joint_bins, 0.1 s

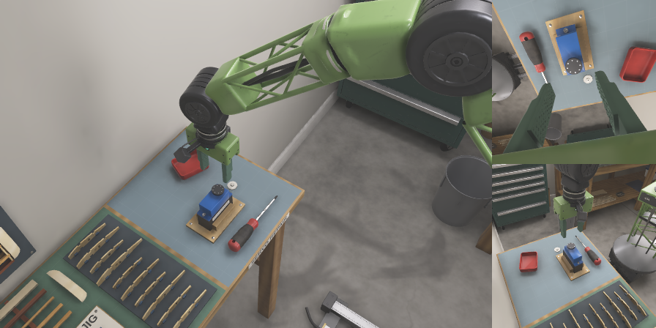R joints 2 39 91 0 50 -79, 912 -27 1032, 0 0 -100, 97 -22 0, 56. Torso joints 641. Base. Camera 599 541 1886, 24 -57 -79, -93 -37 -1

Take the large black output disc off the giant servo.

128 129 128 128 127 128 137 128 128 128 128
